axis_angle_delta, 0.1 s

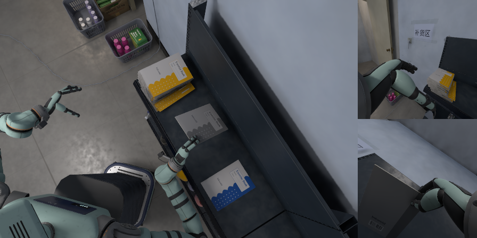R 429 -391 179, 86 -48 -19, 17 -10 98, 0, tips 13 36 103, 18 46 105, 1 46 105. L 438 71 283, 25 -75 -62, -97 -24 -10, 81, tips 13 10 103, 18 -89 104, 3 -89 105. Camera 296 -357 1182, 19 5 -98, 26 -97 0

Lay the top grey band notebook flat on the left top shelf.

right position: -3.4 -3.6 -0.6; rotation: 0.29 0.82 -0.49 1.2; thumb: 0.4 2.4 -1.3; index: -0.2 -2.2 -1.2; middle: 0.4 -1.3 -0.7
left position: 0.0 0.0 0.0
